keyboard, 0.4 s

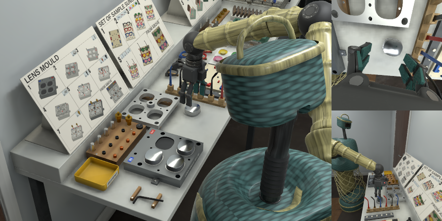R 100 1024 1498, 0 100 -1, 60 1 80, 83. Base. Camera 1115, 0 59 81, 100 1 0

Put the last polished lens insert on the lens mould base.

> d2 f18 w15 e1
